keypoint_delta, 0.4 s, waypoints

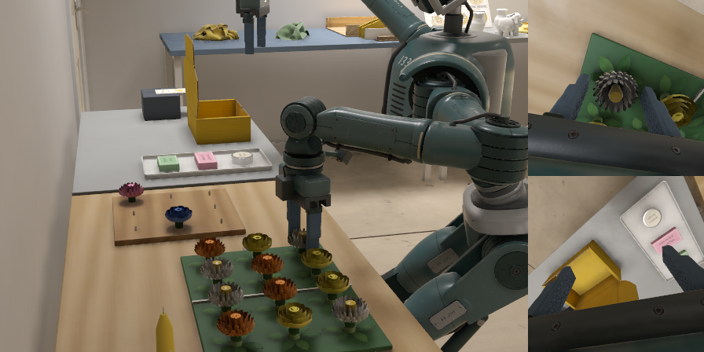R -21 258 1741, 0 100 0, -23 0 -97, 110. L 65 486 1098, 1 100 -1, 36 -1 -93, 65. Base. Camera 529, 0 32 95, 100 0 0

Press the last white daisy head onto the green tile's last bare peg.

R500500500 L499473501499500503503501495 B500500500
